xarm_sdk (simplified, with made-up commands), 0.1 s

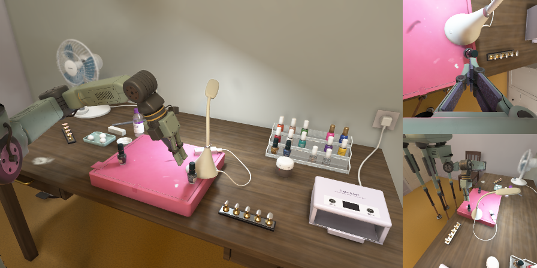R 572 -295 156, 17 -37 -91, -17 -93 34, 0. Camera -56 -601 593, 83 31 -45, 36 -93 2
arm.set_servo_cartesian([571.5, -295.1, 156.2, 159.6, -12.8, -5.5])
arm.set_gripper_position(0)

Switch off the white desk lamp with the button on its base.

arm.set_servo_cartesian([601.0, -272.8, 151.0, 157.1, -8.7, 2.9])
arm.set_gripper_position(1)
